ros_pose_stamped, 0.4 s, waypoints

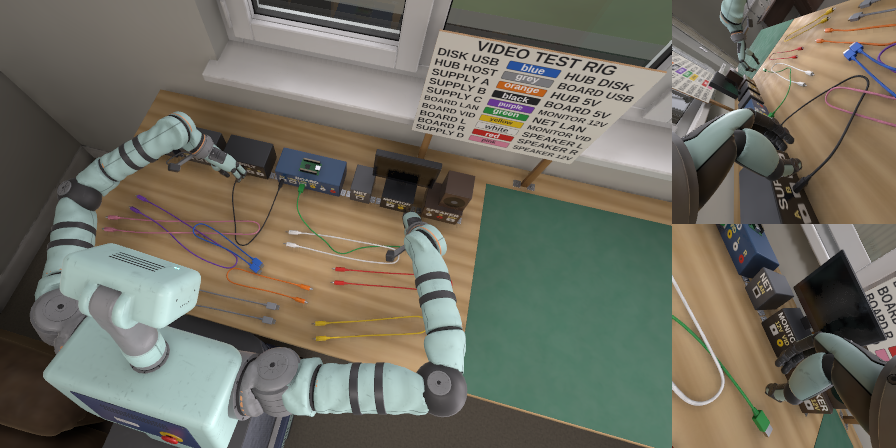R 578 -436 831, 5 -13 -99, 94 34 0, 24, tips 12 21 104, 20 58 105, 6 57 105. L 609 79 850, 6 0 -100, 0 100 0, 21, tips 13 -22 104, 20 -55 105, 6 -56 105. Base. Camera 174 -351 1792, 36 11 -93, 26 -97 -1
right_pose: {position: {x: 0.5776, y: -0.4358, z: 0.8314}, orientation: {x: 0.575, y: 0.815, z: -0.040, w: 0.056}}
right_gripper: {position: 0.0241}
right_thumb: {thumb_x: 0.0125, thumb_y: 0.0210, thumb_z: 0.1045}
right_index: {index_x: 0.0198, index_y: 0.0581, index_z: 0.1052}
right_middle: {middle_x: 0.0055, middle_y: 0.0573, middle_z: 0.1052}
left_pose: {position: {x: 0.6086, y: 0.0785, z: 0.8503}, orientation: {x: 0.000, y: 1.000, z: -0.002, w: 0.031}}
left_gripper: {position: 0.0206}
left_thumb: {thumb_x: 0.0125, thumb_y: -0.0224, thumb_z: 0.1041}
left_index: {index_x: 0.0204, index_y: -0.0554, index_z: 0.1053}
left_middle: {middle_x: 0.0056, middle_y: -0.0559, middle_z: 0.1051}
base: {forward: 0.0000, left: 0.0000, turn_left: 0.000}

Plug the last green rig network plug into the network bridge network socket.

right_pose: {position: {x: 0.5740, y: -0.4822, z: 0.8284}, orientation: {x: 0.640, y: 0.765, z: -0.047, w: 0.058}}
right_gripper: {position: 0.0245}
right_thumb: {thumb_x: 0.0124, thumb_y: 0.0211, thumb_z: 0.1045}
right_index: {index_x: 0.0195, index_y: 0.0580, index_z: 0.1051}
right_middle: {middle_x: 0.0056, middle_y: 0.0580, middle_z: 0.1055}
left_pose: {position: {x: 0.6088, y: 0.0788, z: 0.8501}, orientation: {x: 0.000, y: 1.000, z: -0.002, w: 0.030}}
left_gripper: {position: 0.0207}
left_thumb: {thumb_x: 0.0125, thumb_y: -0.0225, thumb_z: 0.1043}
left_index: {index_x: 0.0205, index_y: -0.0561, index_z: 0.1052}
left_middle: {middle_x: 0.0056, middle_y: -0.0563, middle_z: 0.1051}
base: {forward: -0.0001, left: 0.0000, turn_left: 0.000}
